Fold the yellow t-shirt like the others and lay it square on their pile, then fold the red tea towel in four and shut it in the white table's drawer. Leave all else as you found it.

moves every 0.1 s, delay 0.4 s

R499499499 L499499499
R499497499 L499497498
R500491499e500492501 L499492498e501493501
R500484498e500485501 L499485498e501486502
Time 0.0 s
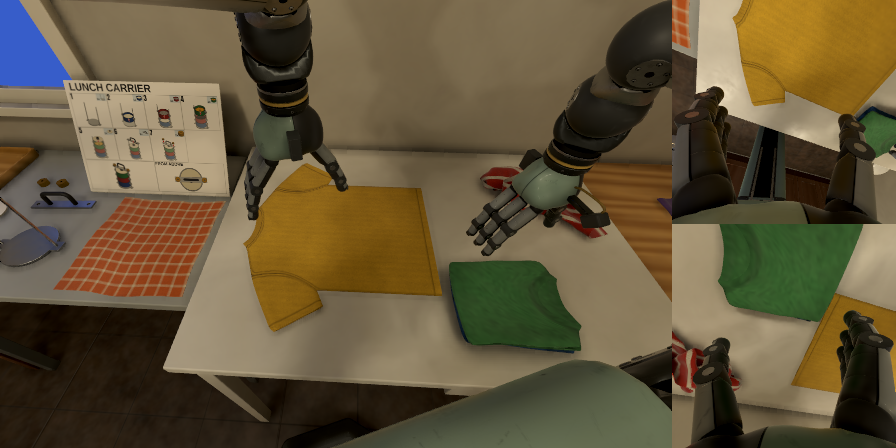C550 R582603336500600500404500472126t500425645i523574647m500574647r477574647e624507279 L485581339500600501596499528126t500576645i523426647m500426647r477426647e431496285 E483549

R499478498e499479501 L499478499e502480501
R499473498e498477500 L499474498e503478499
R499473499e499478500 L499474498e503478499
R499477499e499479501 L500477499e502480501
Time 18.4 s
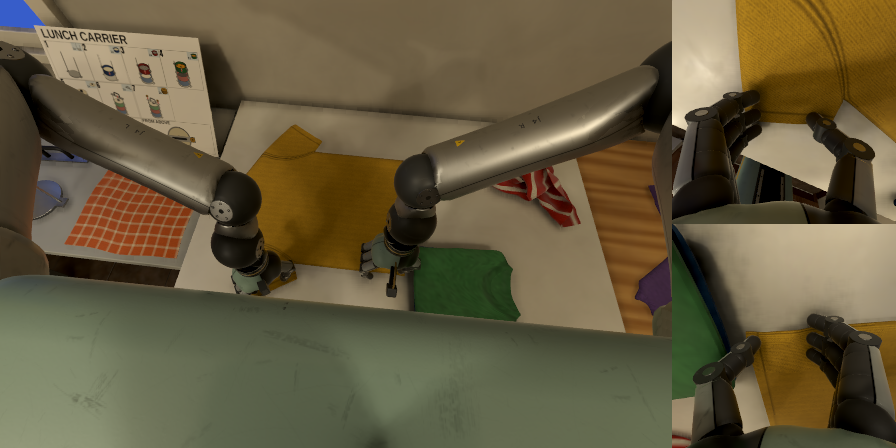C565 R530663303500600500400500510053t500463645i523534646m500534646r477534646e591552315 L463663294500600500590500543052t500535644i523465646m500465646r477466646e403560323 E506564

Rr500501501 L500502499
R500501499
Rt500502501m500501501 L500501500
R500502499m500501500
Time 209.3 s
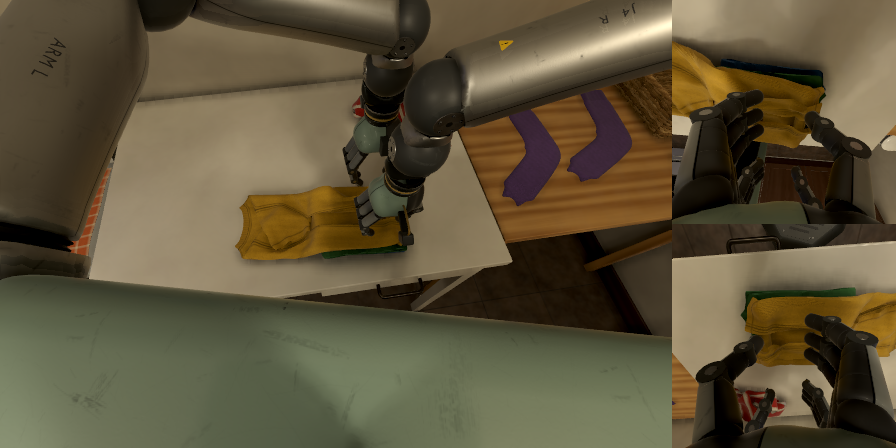C565 R525634319498600507401500483047t500467645i523532647m500532647r477531647e590524311 L521634348501600493598501517048t500534645i523468647m500468646r477468646e455534330 E506564

B486549500
R494498498 B485553500
B485550500
B488541500
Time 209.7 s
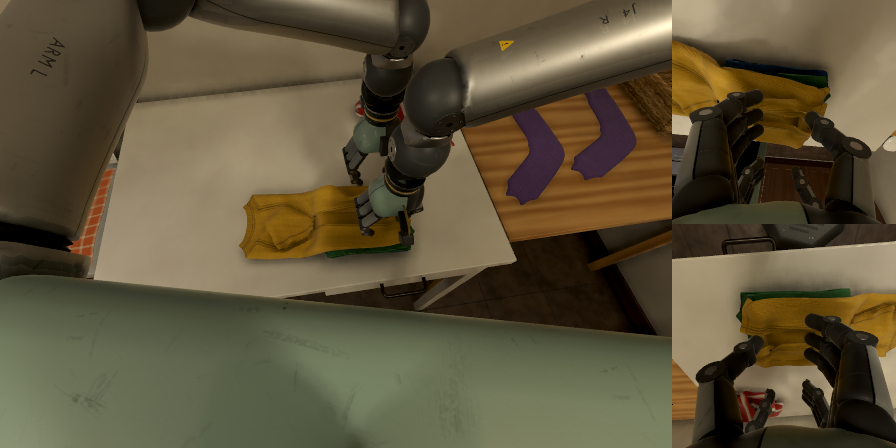C565 R524634319498600507401499483047t500467645i523532647m500532647r477531647e587524311 L519634348500600493598501517048t500534645i523468647m500468646r477468646e452534330 E506564

B491529500
B496513500
hold
hold
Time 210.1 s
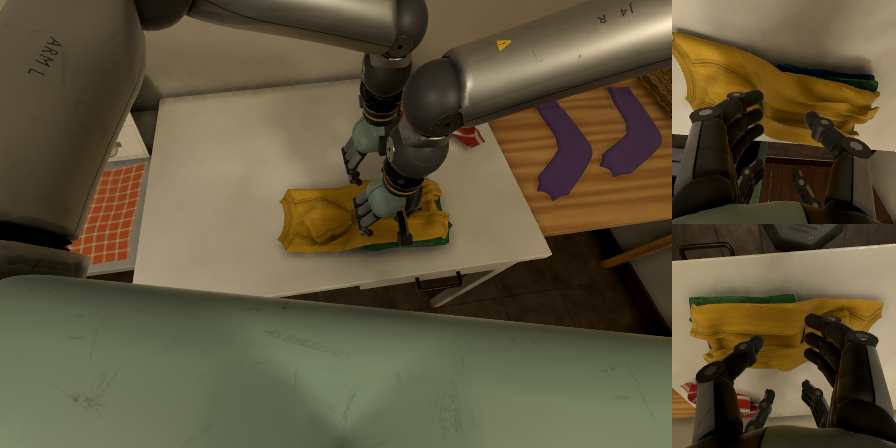C565 R526633319499600507402500483047t500467645i523532647m500532647r477531647e592524312 L521633348502600493598500517048t500534645i523468647m500468646r477468646e457534330 E506564

hold
hold
hold
hold
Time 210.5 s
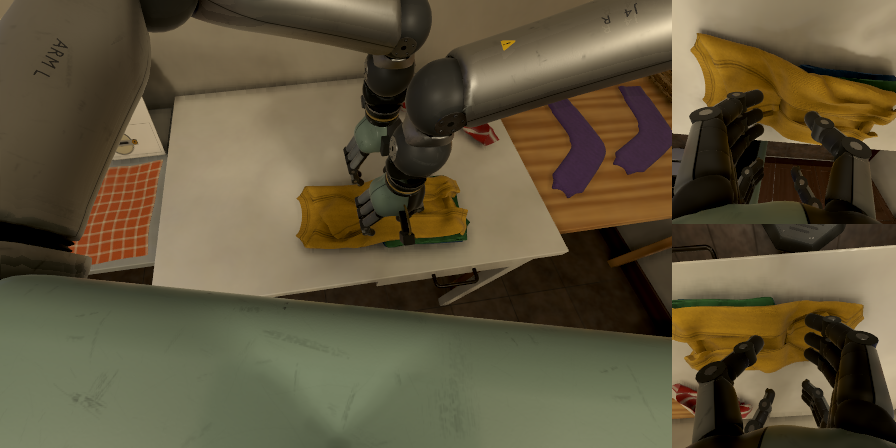C565 R526634319499600507401500483047t500467645i523532647m500532647r477531647e592524311 L522633349501600493598500517048t500534645i523468647m500468646r477468646e457534330 E506564

hold
L501500499
hold
R499499499t500501500i500498500m500499500r500499500 L499499499t500498499i500501500r500501500
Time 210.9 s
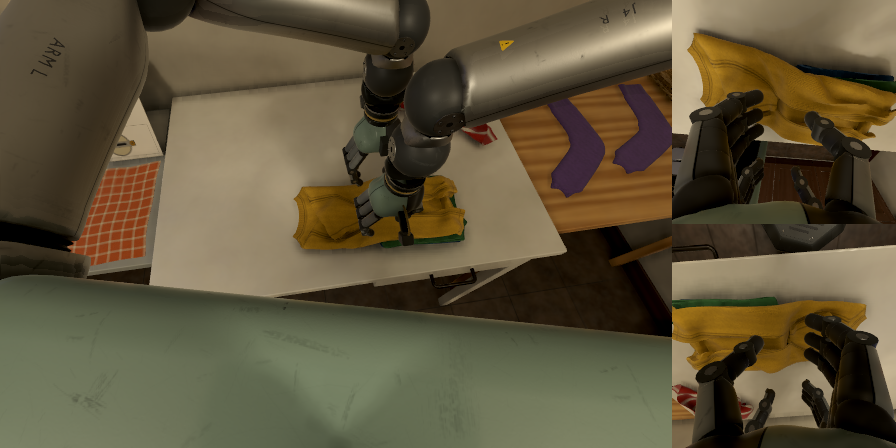C565 R525634319498600507401500483047t500467645i523532647m500532647r477531647e590524311 L521633348501600493598500517048t500534645i523468647m500468646r477468646e455534330 E506564

R493499499t500504500i500495500m500495500r500496500 L494499499t500495499i500504500m500504500r500504500
R486499498500501500500t500503500i500498500m500498500r500498500 L487499500500501500500m500505500
R475500498500502500500t500501500i500499500 L477500501500502500500t500499500i500501500m500500501r500501500
R465501499500502500500t500502500i500498500m500498500r500498500 L468501503500503500500t500495499i500503499m500502500r500502500
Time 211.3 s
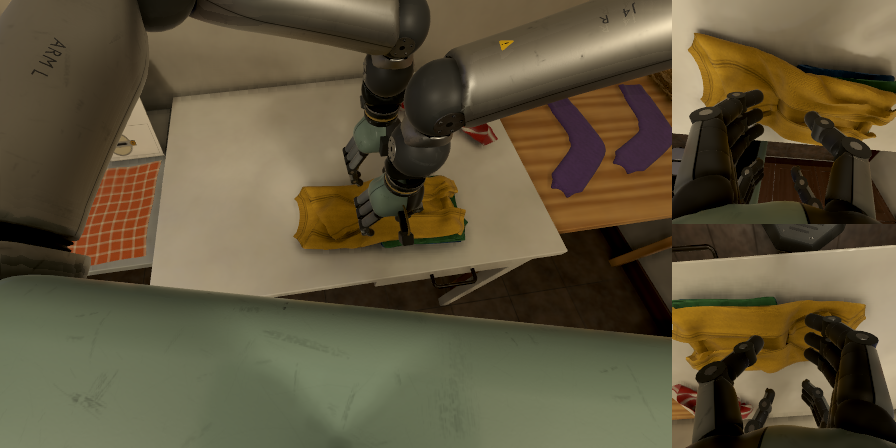C565 R525634319498600507401500483047t500467645i523532647m500532647r477531647e590524311 L521634348501600493598500517048t500534645i523468647m500468646r477468646e455534330 E506564

R457503499499503500500t500505499i500496499m500497499r500497499 L460503503501503500500t500499500i500501500
R452504498499504501500t500501500i500499500m500499500r500499500e456506510 L456505503501504501500t500496499i500503499m500503499r500502499
R454506498499504501500t500501500e458508508 L459506503500504501500t500501500i500500501m500501500r500501500
R460507499500504501500m500500501r500500501 L464507503500504501500
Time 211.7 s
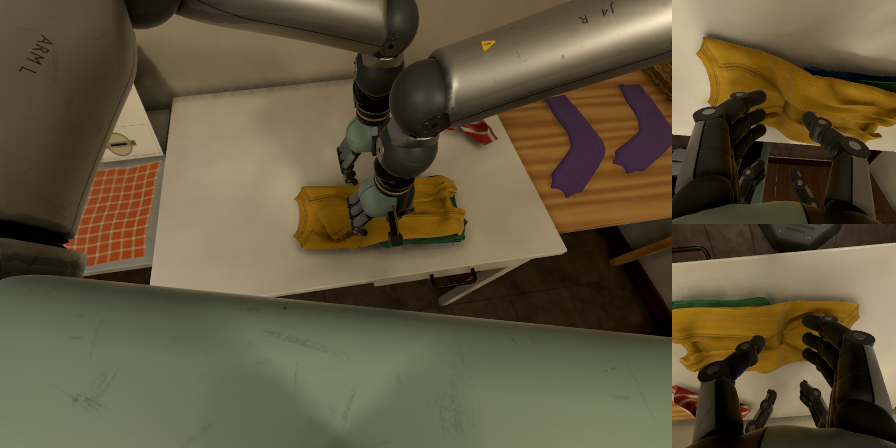C565 R519634319498600507401499484042t500469645i523529647m500529647r477529647e584525314 L515634349500600493599501516041t500530645i523472647m500471647r477471646e450534331 E506564

R467508499499504501500m500499500 L470509502500504501500t500501501
R473510500499504501500m500499500r500499500 L476510501501504501500
R480512500500503501500 L481512501501503501500i500500499
R486514501 L486514501500502501500
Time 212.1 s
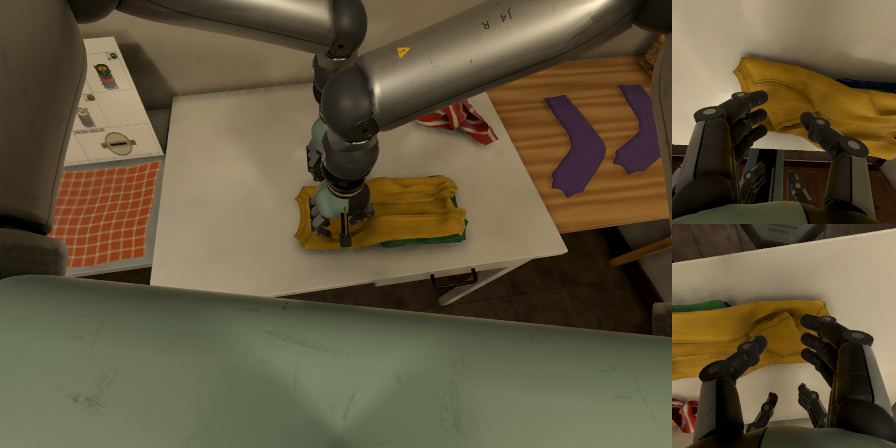C565 R501636318498600506401499490039t500471645i523527647m500528647r477528646e567528318 L498636351499600494599501510037t500528644i523474646m500473646r477473646e436533330 E506564

R490518501500501500500 L489518501
R491522501 L492522500500501500500
R493523500 L494523500
R497522500e492515500 L496523500
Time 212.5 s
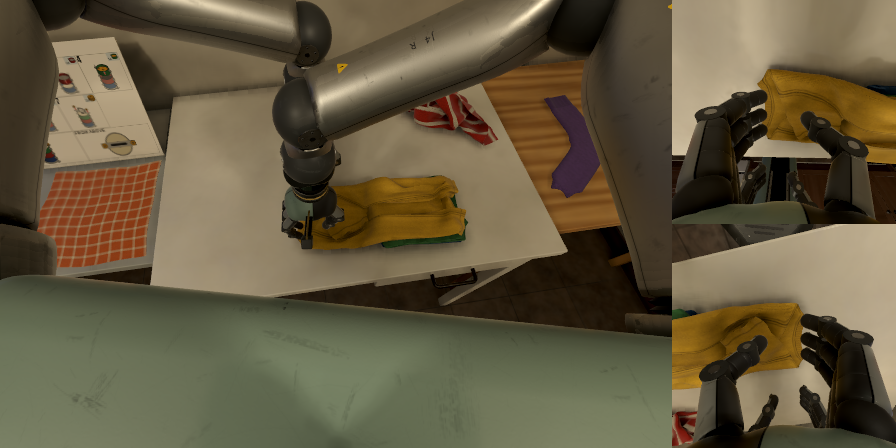C565 R488641319497600505400498495038t500471645i523527647m500527647r477527647e555534319 L487641352498600495600502505039t500529645i523473647m500472647r477473646e428534330 E506564

R499517499e495511500 L498517499
R500511499e497506500 L500510498
R501505499e499503500 L501504499
R501501499
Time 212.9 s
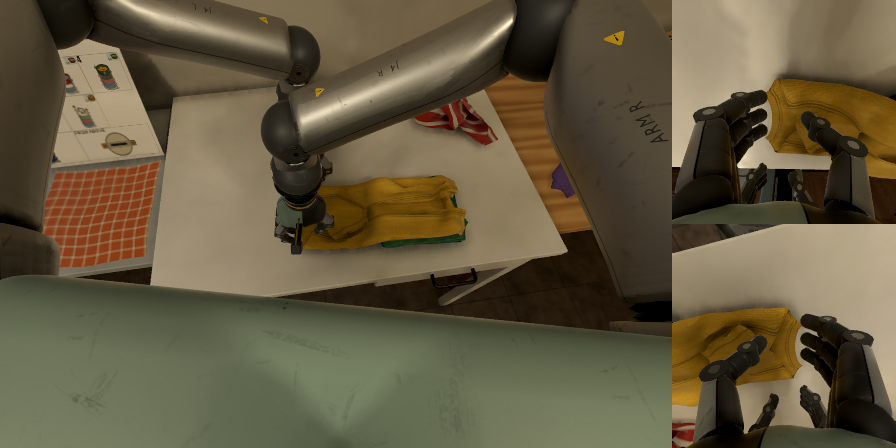C565 R484650319498600505400498496038t500471645i523527647m500527647r477527647e549541320 L483650353498600494600503503039t500529645i523473646m500472647r477473646e427540330 E506564

hold
hold
hold
hold
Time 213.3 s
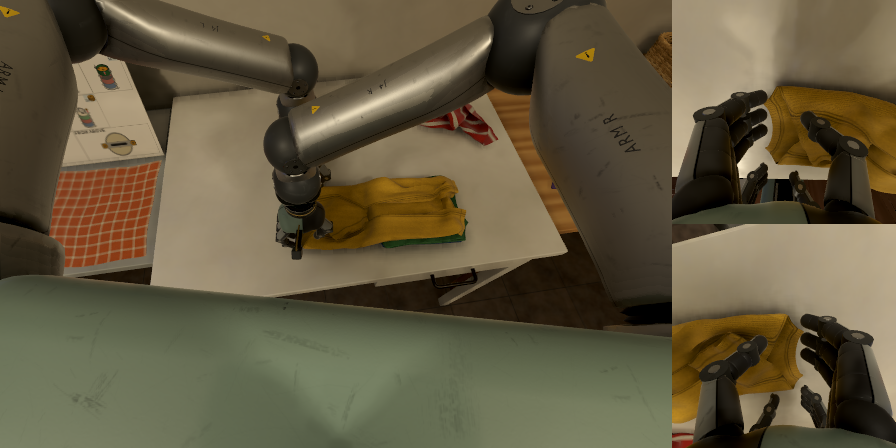C565 R483656320498600505400498496038t500471645i523527647m500527647r477527647e547544320 L482656353498600495600503504039t500529645i523473646m500472647r477473646e427543331 E506564

L501499498
R502499499 L502499498
hold
R501499499 L501499499
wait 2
R502502499 L501501499
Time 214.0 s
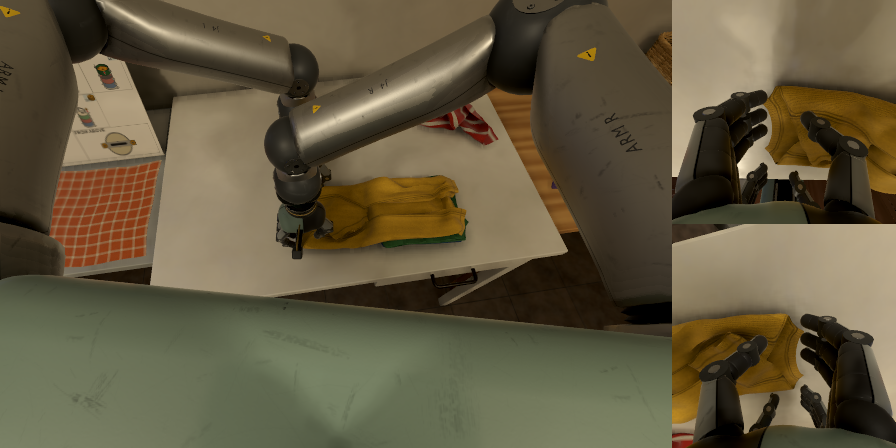C565 R483656320498600505400498496038t500471645i523527647m500527647r477527647e548544320 L482656353498600495600503504039t500529645i523473646m500472647r477473646e427543331 E506564

R503504500 L501504499501500499500
R504507501500500499500 L502507499
R505509501499500498500 L502508499501499498500
R505509501499500498500 L503508499
R505509501 L502508498501500498500
R504508500500500499500 L502507498
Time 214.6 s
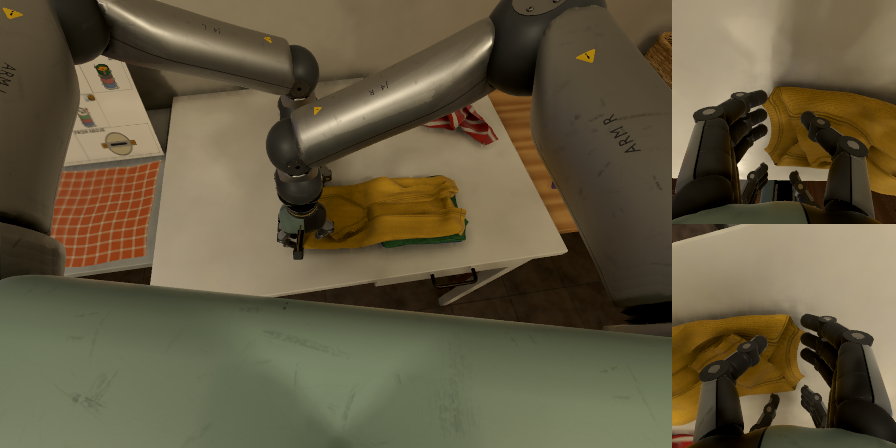C565 R484657320498600505400498496038t500471645i523527647m500527647r477527647e548544320 L482657353498600495600502504039t500529645i523473646m500472647r477473646e427544331 E506564

R503505500 L502505499501500499500
R502502499500500499500
L501500499
hold
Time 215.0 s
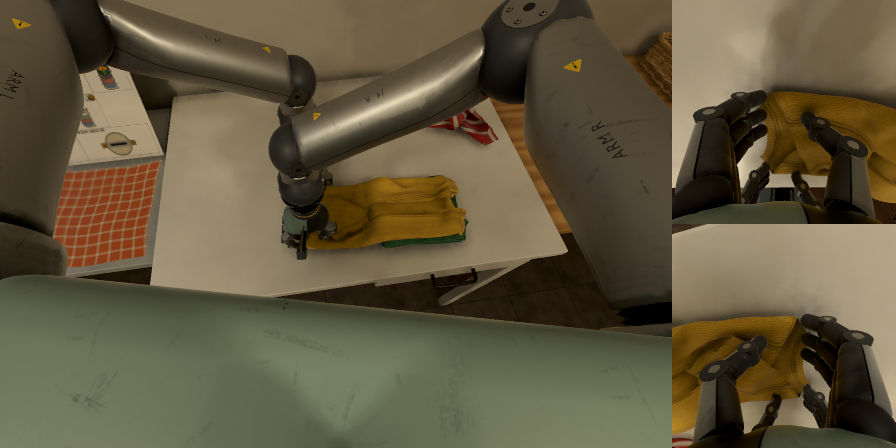C565 R486661321500600504400500496038t500471645i523527647m500527647r477527647e547547320 L483661353501600496600499504039t500529645i523473646m500472647r477473646e427547330 E506564

hold
R501500499 L500501499
R501502499 L500503499
R501503500 L501504499
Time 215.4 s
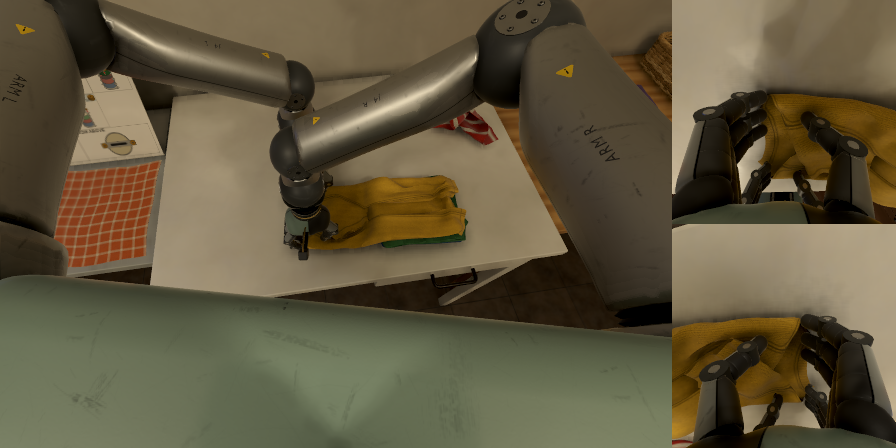C565 R487662321502600504400502496038t500471645i523527647m500527647r477527647e547548319 L484662353502600497600498504039t500529645i523473646m500472647r477473646e426548330 E506564

R500503500 L501504498
R501503499499501500500 L501504498
R501503499 Lt500501500
R501502500 L500503498
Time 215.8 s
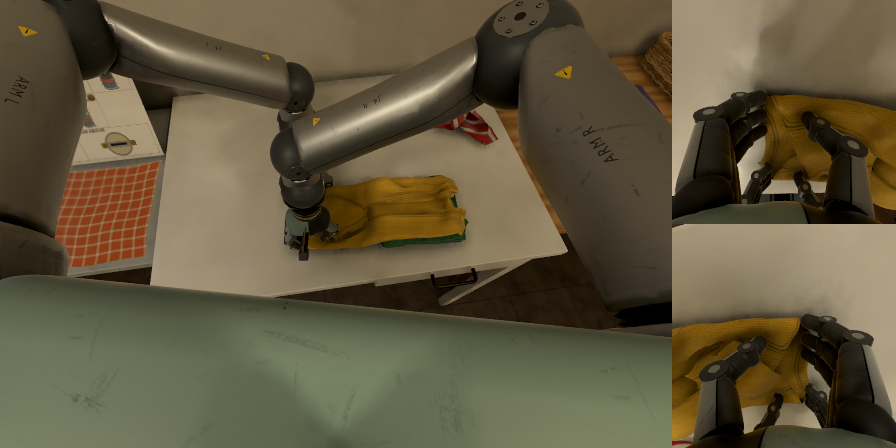C565 R487663321502600504400502496038t500471645i523527647m500527647r477527647e547548320 L483663353502600497600498504039t500529645i523473646m500472647r477473646e426548331 E506564

R501502499
L500502498t500502501m500501500
Rt500499501
Lt500502501
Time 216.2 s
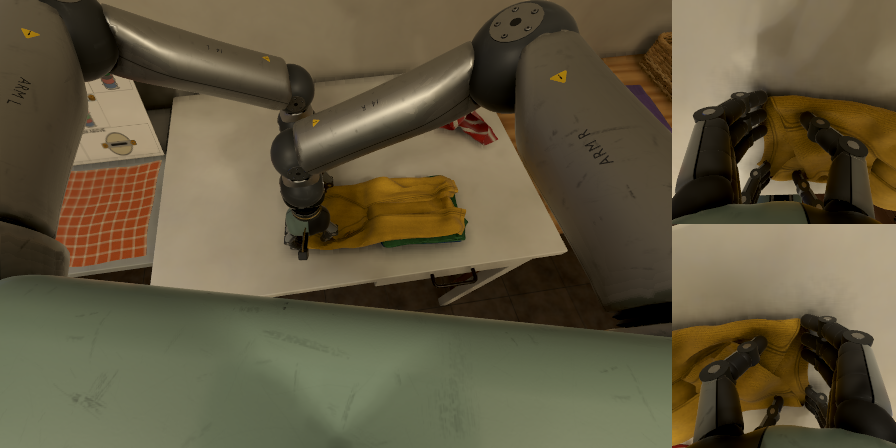C565 R486664322502600503400502497038t500472644i523527647m500527647r477527647e546550320 L484664353502600497600498504037t500528644i523473646m500472647r477473646e426549331 E506564

hold
Lt500503501
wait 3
L500503498499500500500
R501502499500500500500 L500503498499500498500
R501502499500500499500t500498501 L500502498500500498500
R500502499501500499500 L500502498500500498500t500503501
L500502498500500498500i500500501m500499501
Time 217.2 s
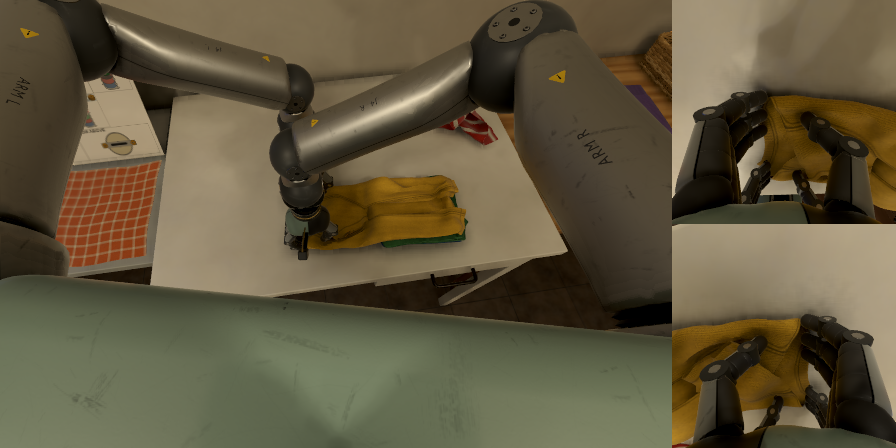C565 R487664322502600503400502497038t500472645i523527647m500527647r477527647e546550320 L484664353502600497600498504037t500528645i523473646m500473646r477473646e426549331 E506564

R501502499500500500500 L501503498t500502501
hold
Rm500501500
Lr500499501
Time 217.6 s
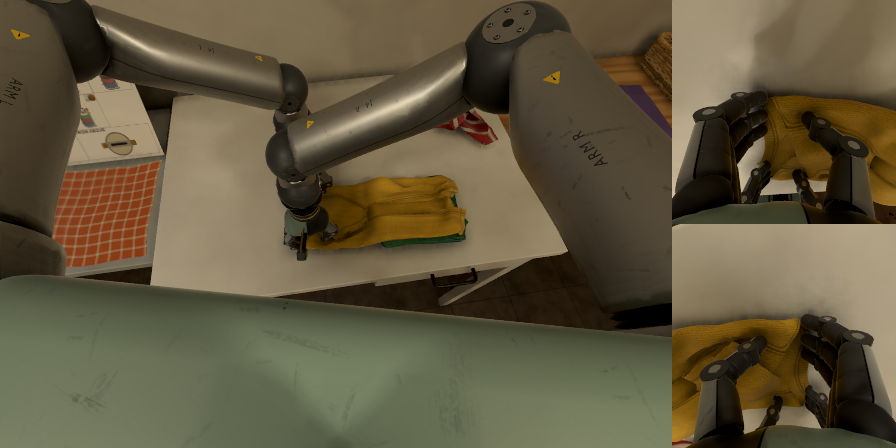C565 R486664322504600504400504497038t500471645i523527647m500527647r477527647e545550320 L484663353506600497600494505038t500530645i523473646m500474646r477473646e424549330 E506564

Lt500500501
Lt500499500
R503502499t500504500i500496500m500497500r500496500 L502503498t500495499i500503500m500503500r500503500
R504502499500500500500t500507500i500492500m500493500r500493500 L503502498t500492499i500507500m500507500r500507500
R505502500t500510500i500489500m500490500r500490500 L504502499t500489499i500510500m500510500r500510499
R504502499t500503500i500498500m500499500r500499500 L505502499t500494500i500510500m500505500r500506500
R504502499500500500500t500509498i500496499m500496499r500496499 L504502498t500494500i500505500m500505500r500505500
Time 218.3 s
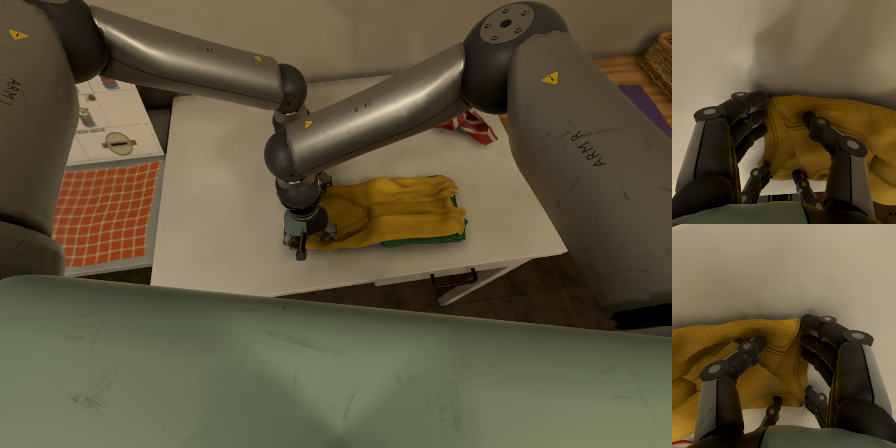C565 R486664322504600503400504497038t500471645i523527647m500527647r477527647e544550320 L484663354506600497600494505039t500530646i523473646m500473647r477473647e424549330 E506564

R504502499t500514495i500493497m500493498r500493498 L504502498t500499500i500499500m500500501r500501500
R504502499t500514495r500492498 L504502498t500494498i500502499m500503499r500503499
R504501499500500500500i500494498 L504502498t500489496i500505498m500506498r500506498
R504501499t500507498m500495499r500495499 L504502499t500487495i500508498m500507498r500507498
